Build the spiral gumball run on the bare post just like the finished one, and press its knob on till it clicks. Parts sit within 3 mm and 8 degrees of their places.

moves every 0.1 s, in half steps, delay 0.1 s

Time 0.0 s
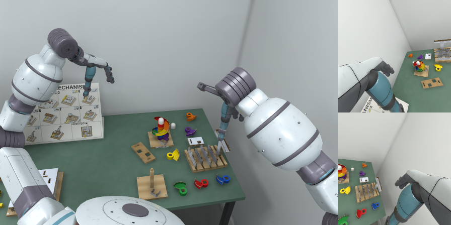C537 R561641429500600501558499582119t521486652i530630654m506630655e615638330 L432646495500600500442500418119t521514652i530370654m506370654e351675433

hold
R499494498 L499494498
R497478497e499494509 L499478496e513498512
R497458497e496484512 L499460496502500499500e521488518
R497444497502500499500e491472512 L499448498e531484527
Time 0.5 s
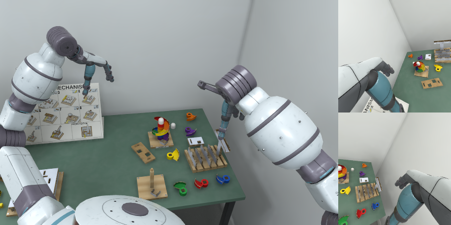C537 R561638429500600501558499582119t521486652i530630654m506630655e615637330 L432642494500600501442501418119t521514652i530370654m506370654e352674434

R499448498e492470507 L498452501e535484528
R500454500e492466503 L500452500e528474520
R501462502e494466500 L503460501e519472512
R501464502e494468500 L500462500e519474512
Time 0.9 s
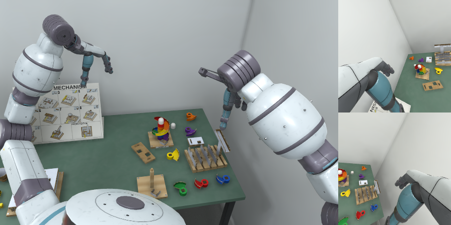C537 R561627428500600502558499582119t521486652i530630654m506630655e613631332 L432633494500600501442501418119t521514652i530370654m506370654e358670439

R500466500e496470499 L500466500e518478510
R501464502e496468501 L501466502e524478515
R501468504e496468501 L503468503e524478513
R503478503498500501500e498476501 L504478505499500503500e521484512
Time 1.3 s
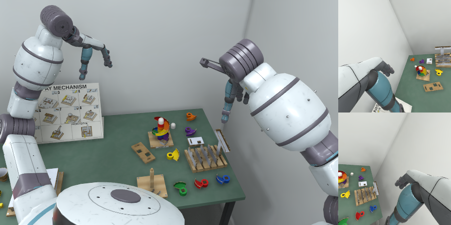C537 R561620429500600502558499582119t521486652i530630654m506630655e612625332 L432625494500600501442501418119t521514652i530370654m506370654e361665441

R503496503e501494502 L503494503e515496507
hold
hold
hold
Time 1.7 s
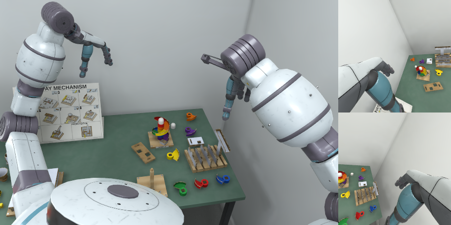C537 R561619429500600501558500582119t521486652i530630654m506630655e612622332 L432624495499600500442500418119t521514652i530370654m506370654e364664443

hold
hold
B504503504
B513510513
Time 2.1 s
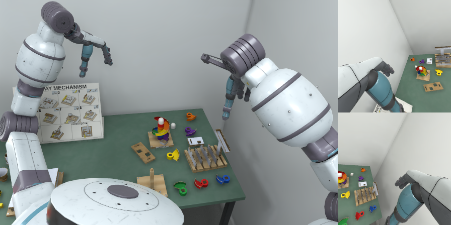C537 R561618429500600501558499582119t521486652i530630654m506630655e612622332 L432623495499600501442500418119t521514652i530370654m506370654e365664443

B523519524
B532527534
B538533540
B541535543
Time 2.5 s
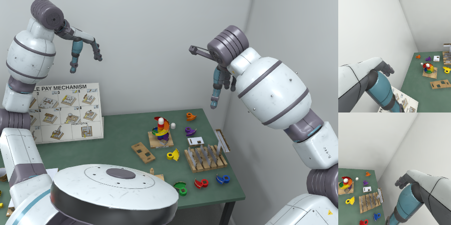C537 R550618448500600501552499586119t521486652i530630654m506630655e608622351 L417623505499600501448500414119t521514652i530370654m506370654e355664447

B540534542
B536530538
B529524530
B519516520
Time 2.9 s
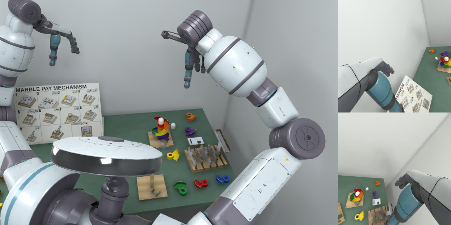C537 R528619480500600500542500591119t521486652i530630654m506630655e598622389 L389624520499600500458500409119t521514652i530370654m506370654e335664455

B508507509
hold
hold
hold
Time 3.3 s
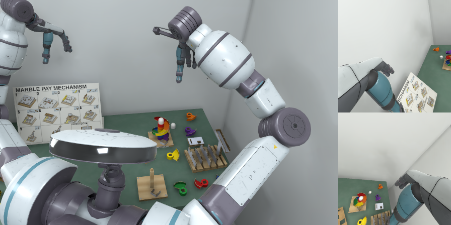C537 R523618485500600500539500592119t521486652i530630654m506630655e593622401 L383624523499600500461500408119t521514652i530370654m506370654e328664457

hold
hold
hold
hold
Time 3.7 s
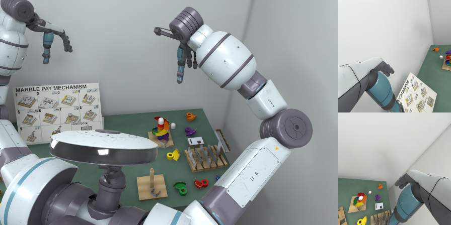C537 R523619485500600501539500592119t521486652i530630654m506630655e593622400 L383624523499600500461500408119t521514652i530370654m506370654e329664457

hold
hold
hold
hold
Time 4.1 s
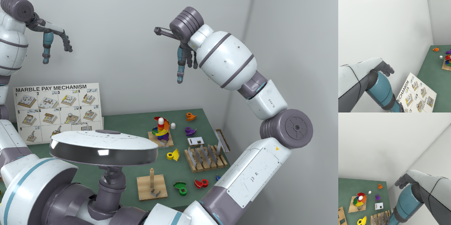C537 R524618485500600501539499592119t521486652i530630654m506630655e593622401 L384623522499600500461500408119t521514652i530370654m506370654e329664457

Ri501500500
Ri502500500m502500500
Ri503500500m503500500
hold
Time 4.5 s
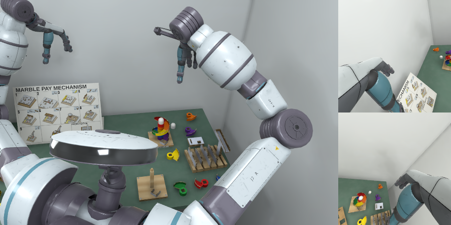C537 R524618485500600501539499592119t521486652i531629654m507630655e593622401 L384623522499600500461500408119t521514652i530370654m506370654e329664457

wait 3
Ri501500500
R500512504500506500500t500503501i501494501m500497500e501496496
R503532512500514500500t500506501i500490501m500493500e501486490
R509564523500528498500t500509501i500489500m500490500e499490494
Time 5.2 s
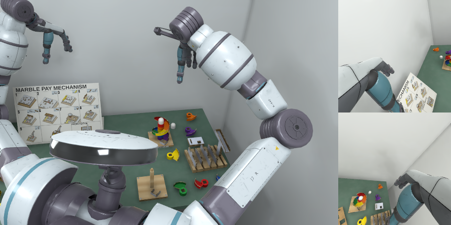C537 R524619485500600501540499591119t521487652i534628654m509630654e593621400 L384623522499600500461500408119t521514652i530370654m506370654e329664457

R513594537500542496500t500511501i500490500m500489500e492484499
R514618545500552496500t500511500i500490500m500489500e484492514
R514626549500556496500t500511500i500490500m500489500e475496525
R516630548500558496500t500510500i500495500m500489500e468502536
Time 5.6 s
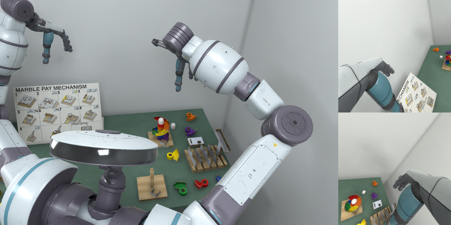C537 R526636492501600500563499578095t522500654i534613655m509617654e592619400 L384623522499600500461500408119t521514652i530370654m506370654e329664457

R518628548500558496500t500504500i500495500m500495500e458490537
R516626548499558494500t500504500m501495500e449490545
R516624548499558494500t500503500e440494552
R515624553500560496500t500501500m500499500e431500559
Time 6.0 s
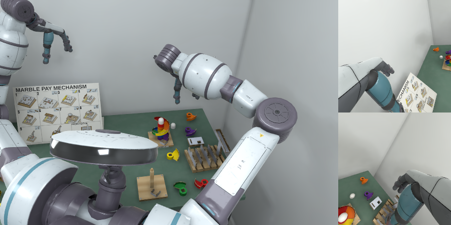C537 R529662501503600498589498546078t522508653i533606655m509607654e584618408 L384623522499600500461500408119t521514652i530370654m506370654e329664457

R517622554500562496500t500507500i500495500m500496500e419502565
R519616556498564496500t500501500i501500500m500499500e414514569
R519610558497566494500t500504500i500498500m500497500e417546575
R519606558498568496500t500498500i500502500m500502500e419572579
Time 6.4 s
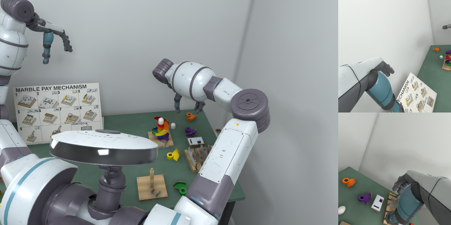C537 R533687512504600495600497505069t522513653i534602655m509603655e569619421 L384623522499600500461500408119t521514652i530370654m506370654e329664457

R520608560498570496500e409578576
R520596560498568496500m500502500e402586573
R517586554498562496500i500501500
R514574547498552498500e411596549
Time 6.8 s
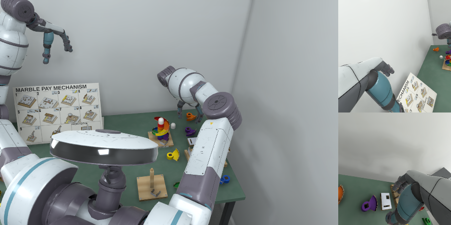C537 R537708524502600490590494457072t522512653i534604655m509605655e551635436 L384623522499600500461500408119t521514652i530370654m506370654e329664457

R512558535500538500500e418568539
R507534523500524500500e431542525
R503512510502512498500
R500504502
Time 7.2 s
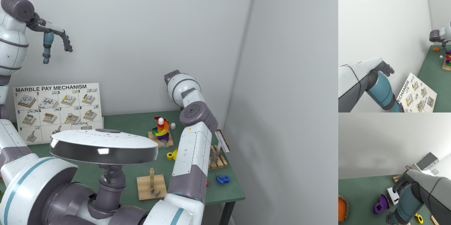C537 R540720531498599488574493433073t522511654i534604655m509605655e534650445 L384623523499600500461500408119t521514652i530370654m506370654e329663457

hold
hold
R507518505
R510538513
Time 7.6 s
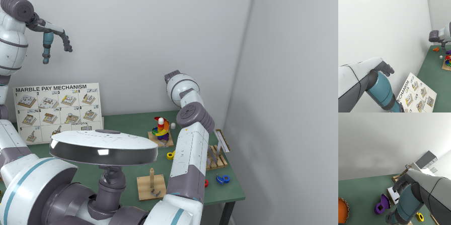C537 R540721531499599489572493431073t522511654i534604655m509605655e533651445 L384623522499600500461500408119t521514652i530370654m506370654e329664457

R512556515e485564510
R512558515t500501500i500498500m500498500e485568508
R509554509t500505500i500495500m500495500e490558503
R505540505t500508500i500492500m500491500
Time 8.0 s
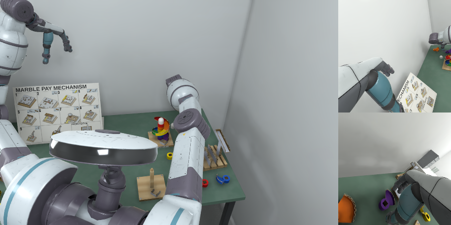C537 R542730534499599488572493431073t522511654i534604655m509605655e530662447 L383624522499600500461500408119t521514652i530370654m506370654e329664457

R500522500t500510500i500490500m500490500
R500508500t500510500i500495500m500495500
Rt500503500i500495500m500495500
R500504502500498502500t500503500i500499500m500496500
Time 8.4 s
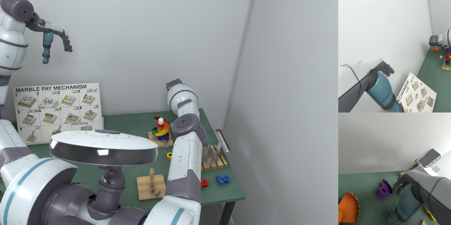C537 R543735534500599489572492431054t522521654i534597655m509594655e528667447 L384623522499600500461500408119t521514652i530370654m506370654e329664457

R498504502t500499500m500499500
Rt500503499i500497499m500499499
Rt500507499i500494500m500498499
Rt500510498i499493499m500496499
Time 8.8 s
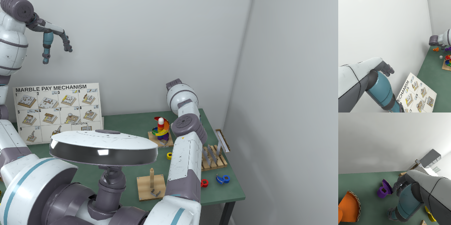C537 R543735534499599488573493432051t522523653i534598655m509592654e529667447 L384623522499600500461500408119t521514652i530370654m506370654e329664457

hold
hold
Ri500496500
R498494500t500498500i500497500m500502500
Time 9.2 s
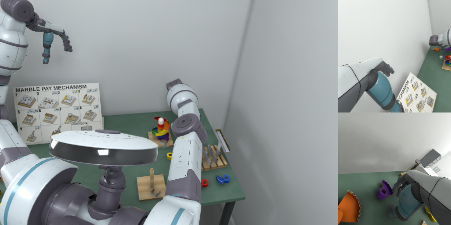C537 R543735534499599489573493432038t522533652i533595654m509588653e529667447 L384623522499600500461500408119t521514652i530370654m506370654e329664457

R498476500t500490502i500502501m500508501
R498456498t499482502i500509501m500514501e510456497
R493442491t499481501i501512500m500514501e514438496
R486444484t500487500e519434494
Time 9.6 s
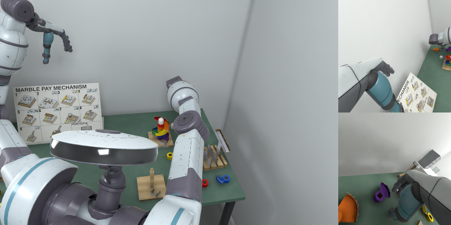C537 R542730534499599489573493432058t521521653i533599655m509599654e530663447 L384624522499600500461500408119t521514652i530370654m506370654e329664457

R483456480e525446491
R488476483e519468494
Re508484497 Le498500500
hold
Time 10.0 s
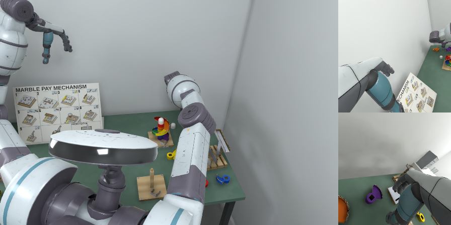C537 R539722531499599489573493432073t522511653i534605654m509605655e534652445 L384623522499600500461500408119t521514652i530370654m506370654e328663457

hold
hold
hold
hold
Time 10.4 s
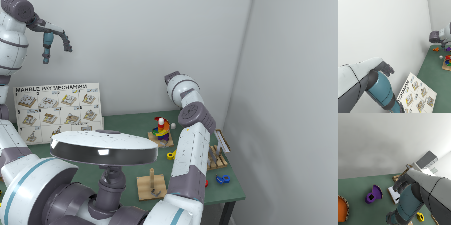C537 R539722531499599489573493432073t522511653i534605654m509605655e534651445 L384623522499600500461500408119t521514652i530370654m506370654e329664457

hold
Li501500500
Li502500500m502500500
Li503500500m503500500
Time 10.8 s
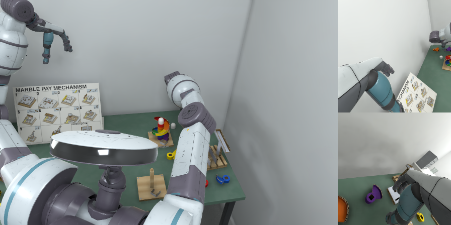C537 R539722531499599489573493432073t522511653i534605654m509605655e534651445 L384623522499600500461500408119t521514652i530371654m506370654e329664457

hold
hold
Li501500500
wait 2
R508480497500494500500 L520510501500496500500t500497501i500506501m500503500e500498500
R519456492500486500500e542464485 L545520504498492498500t500494501i500510501m500507500e497490494
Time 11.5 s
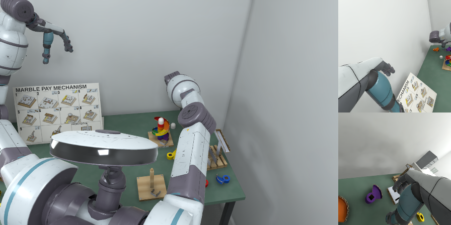C537 R539722531499599489573493432073t522511653i534605654m509605655e534651445 L384624522499600500461500408119t521514652i534371654m509370654e329664457

R536422483502472500500e577440468 L579536506498486498500t500490501i500511500m500510500e493480493
R554404477502460502500 L604544507498482496500t500489501i500510500m500511500e500482500
R571402469504444501500 L620554507498478496500t500490500i500510500m500511500e521494520
R584418461504434501500 L622556511497478494500t500490500i500510500m500511500e530488527
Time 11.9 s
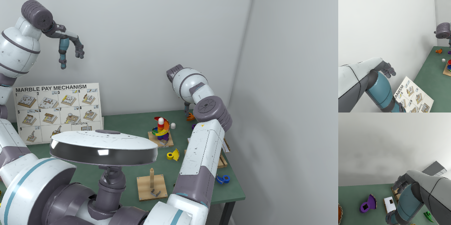C537 R547706528501599490586494450073t522511653i534605654m509605655e547640439 L401631524501600498471499404098t522502654i533385655m509382654e328661456

R593444458504426503500 L625558513497478494500t500489500i500505500m500511500e541494535
R599462455505424505500 L624556511497478494500t500491500i500505500m500505500e552502544
R601476455503422506500 L626560510498478496500t500496500i500504500m500505500e556498545
R601478457503422506500 L625558513498478496500t500497500e562490545
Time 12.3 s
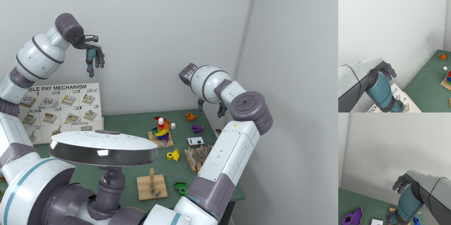C537 R566695519504600495600496500073t522511653i534605654m509605655e573621419 L426643526504600497486497401076t522490653i533394655m509393654e336660464

R599476457503420506500 L624554511497478494500i500501500e564484542
R599476455505420505500 L622556509497478494500t500491500i500504500m500505500e568484542
R599480455503422508500 L622558509500478496500t500499500i500501500m500501500e574490543
R600478459503422508500e606554364 L624556511499478494500e578480541
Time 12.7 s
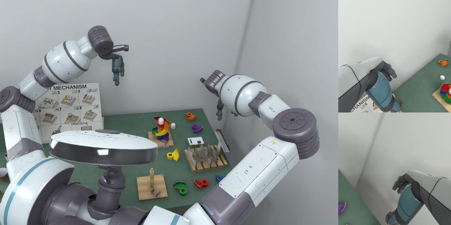C537 R586690511504600498585497553073t522511653i534605654m509605655e597618393 L451654528508600495502495400067t522485654i533398655m509397654e350658473

R594480464501426508500e598590381 L624558511499478494500i500498500e584484542
R589482467501434508500e578594401 L622556511499476494500e592488541
R571488473501450506500 L622560511500476496500e597482536
R548492484500464504500 L622558511499478494500e599484532
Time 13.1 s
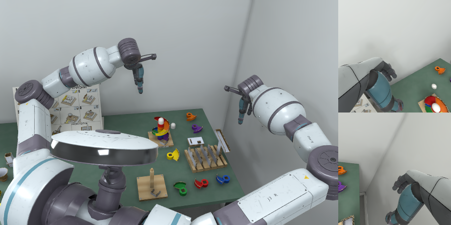C537 R604685503501600500549500587073t522511653i534605654m509605655e616632369 L476666530512599496518494402071t522487653i533396655m509396654e367655481

R521494493500482504500 L620554511499478494500e609496531
R508500499500494502500 L620556511499478494500e612498526
L620560511501478494500e607488519
R502504500 L618564509501478496500e609498515
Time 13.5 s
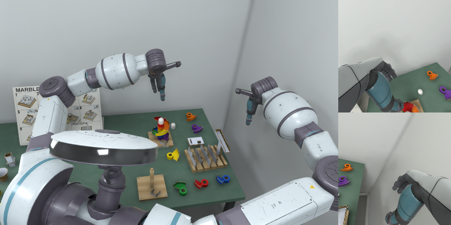C537 R608684502500600500538500592073t522511653i534605654m509605655e619636363 L501677532516599497533492406071t522488653i533396655m509396654e389653487

L612568508501480496500e610518512
L606574507501482496500e606534509
L596584508501484494500e593540504
L586590507501484494500e583540500
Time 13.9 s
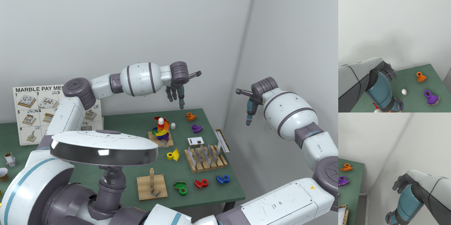C537 R609685501500600500539500592073t522511653i534605654m509605655e619636363 L524692533519598500545491411071t522488653i533396655m509396654e411655490

L575592507501486496500
L569596505502486498500
L561594504502488498500
L555586505501490496500e553544491
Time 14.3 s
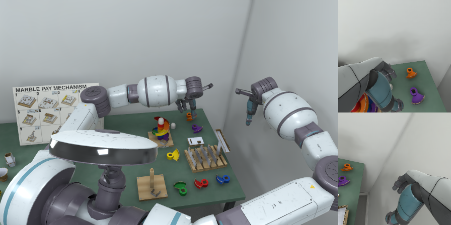C537 R609685501500600500539500592073t522511653i534605654m509605655e619636363 L539710535521598502554490416071t522488653i533396655m509396654e428664489

L541566503501494496500
L527542503502496498500
L512520500
L502506500502498500500
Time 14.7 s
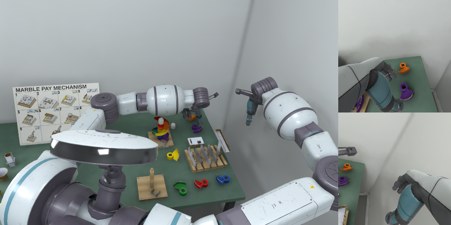C537 R609685502500600500539500592073t522511653i534605654m509605655e619636363 L547722535523597503557489419071t522488653i533396655m509396654e437671487

hold
hold
hold
L513514506
L522530513500502500500
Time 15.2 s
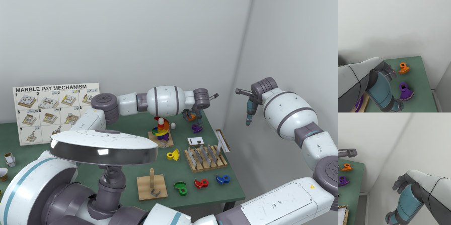C537 R609685501500600500539500592073t522511653i534605654m509605655e619636363 L547723535523597504558490419071t522488653i533396655m509396654e437672487

L528548517
L522552515t500498500i500502500m500502500e525520493
L515548508t500495500i500505500m500505500
L507536505t500491500i500508500m501508500
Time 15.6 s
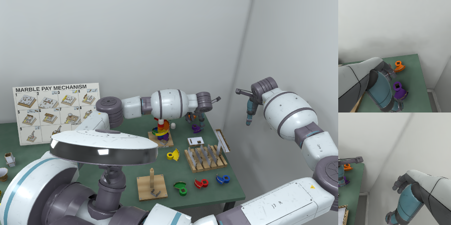C537 R609685502500600500539500592073t522511653i534605654m509605655e619636363 L552731538522597503557490418071t522487653i533396655m509397654e443675486

L500520502t500489500i500510500m501510500
Lt500501500i500502500m500502500
Lt500498500
Lt500492499i500501500m500502499
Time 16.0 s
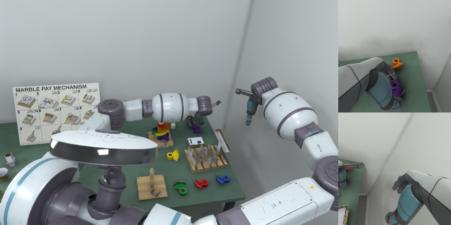C537 R609684501500600500539500592073t522511653i534605654m509605655e619636363 L553735539523597504557490418058t522482654i534404655m509404655e444678485

Lt500488499i500504500m500504499
L500500500t500490499
L500498500t500488499i499507499m500507499
L500488500i499508499m500508499
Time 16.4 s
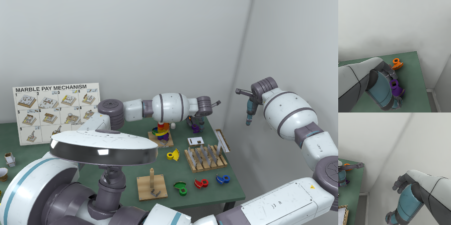C537 R609685501500600500539500592073t522511653i534605654m509605655e619636363 L553735539523597504557490418056t521480653i534404655m509403654e444678485

L500472500
L500454500t501488498
L500442500i500506499e500466502
L502450500
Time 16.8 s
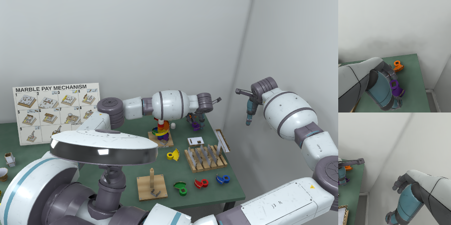C537 R609685502500600500539500592073t522511653i534605654m509605655e619636363 L553729539523597504557490419055t521480653i534405655m509404655e444676486

L500474500
hold
hold
hold
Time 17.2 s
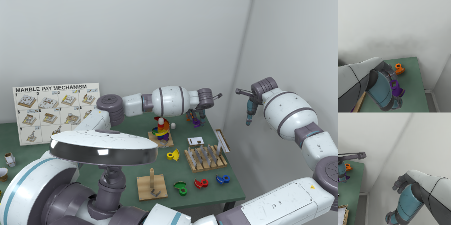C537 R609685501500600500539500592073t522511653i534605654m509605655e619636363 L553724539523597504557490418055t521480653i534405654m509404655e444672486

L495484489500516500500
L487466477500534500500
L475442463500558498500e412472521
L470428451498576498500e392466520
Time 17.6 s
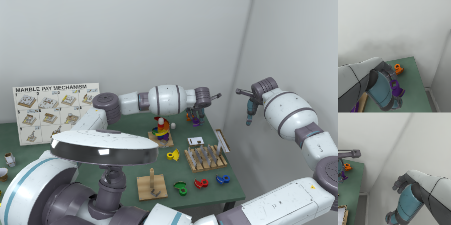C537 R609685501500600500539500592073t522511653i534605654m509605655e619636363 L551720536523597501544490411055t521480653i534405654m509404655e439671487

L467418444498586498500e383468515
L468418439498588498500e394476509
L468432439498590498500e402486504
L468444439498592498500e413496501
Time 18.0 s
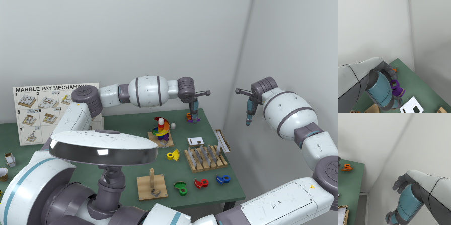C537 R608685501500600500539500592073t522511653i534605654m509605655e619636363 L544705523519597488487490401055t521480653i534405654m509404655e418664490

L466462440498592498500e421508498
L466478436498594498500e439520498
L468490436498594498500e455528498
L469496433498596498500e469532498
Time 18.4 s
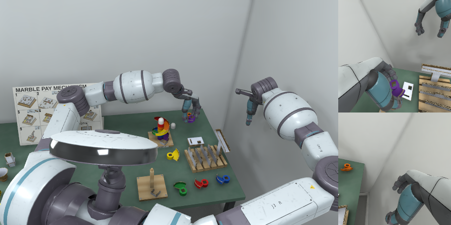C537 R608685501500600500539500592073t522511653i534605654m509605655e619636363 L537698510507598479430490429055t521480653i534405654m509404655e403665490

L469502433496596499500t502488498i499505499e484532498
L469500433496596499500
L467500434496596500500
L467502432498596500500
